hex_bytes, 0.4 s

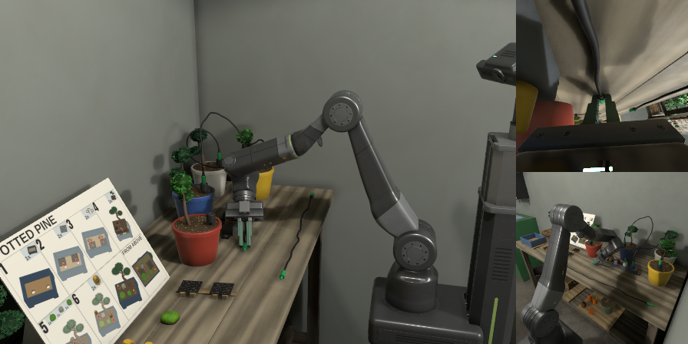R -46 677 1384, 1 70 -71, 100 0 1, 11. Base. Camera 692, 0 32 95, 100 1 0

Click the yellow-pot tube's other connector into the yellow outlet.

7C980B76F7FC90B77AFF8800800800
